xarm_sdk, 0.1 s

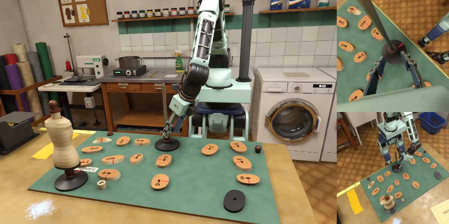R 457 -170 94, -23 -41 -89, -88 48 1, 54. Base. Camera 1316 48 517, -90 -24 -36, -24 97 -5
arm.set_servo_cartesian([457.1, -169.7, 94.1, 179.6, -27.7, -118.3])
arm.set_gripper_position(335)
base.move(0.0, 0.0, 0.0)

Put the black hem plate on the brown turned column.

arm.set_servo_cartesian([491.3, -131.3, 104.1, 180.1, -28.2, -108.5])
base.move(-0.1, 0.1, 0.0)
